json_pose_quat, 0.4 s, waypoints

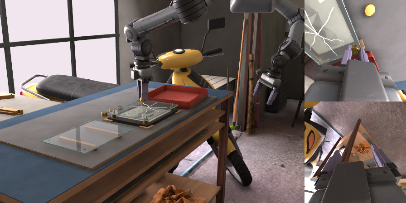R -67 -121 832, 30 0 -95, -73 65 -23, 94. L 390 399 920, 0 0 -100, 75 -66 0, 24. Base. Camera -167 1670 1260, 36 -90 -25, -93 -37 0
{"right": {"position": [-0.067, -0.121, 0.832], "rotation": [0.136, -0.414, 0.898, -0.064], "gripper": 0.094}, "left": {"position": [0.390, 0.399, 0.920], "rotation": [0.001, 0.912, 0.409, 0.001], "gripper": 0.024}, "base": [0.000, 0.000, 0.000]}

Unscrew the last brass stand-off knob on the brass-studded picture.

{"left": {"position": [0.390, 0.399, 0.919], "rotation": [0.001, 0.934, 0.357, 0.000], "gripper": 0.039}}
